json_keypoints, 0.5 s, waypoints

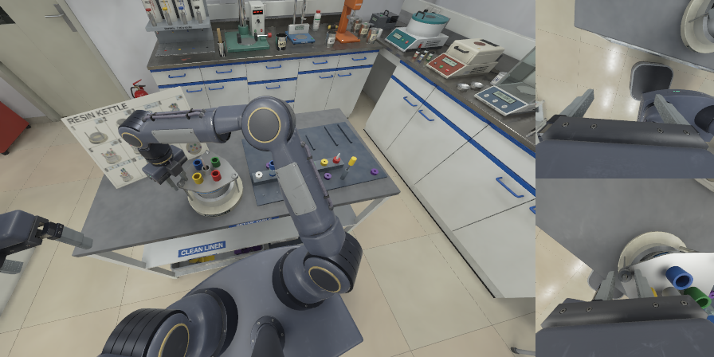R 462 126 156, 0 1 -100, 63 -78 -1, 35. L 271 341 286, 0 0 -100, 0 -100 0, 110. Base. Head -22 55. Camera 39 -25 659, 53 -22 -82, -37 -93 0
{"right": {"points": [462.8, 125.2, 275.7, 445.2, 147.3, 155.9, 479.5, 104.8, 155.5]}, "left": {"points": [271.4, 340.8, 405.9, 271.2, 275.7, 286.0, 271.2, 405.7, 285.9]}, "base": [0.0, 0.0, 0.000], "head": [-0.384, 0.960]}

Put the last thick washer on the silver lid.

{"right": {"points": [469.2, 87.4, 355.2, 450.8, 110.7, 235.1, 487.9, 64.1, 235.2]}, "left": {"points": [271.3, 339.8, 406.1, 271.2, 274.9, 286.1, 271.2, 404.9, 286.2]}, "base": [0.1, 0.2, 0.000], "head": [-0.378, 0.957]}
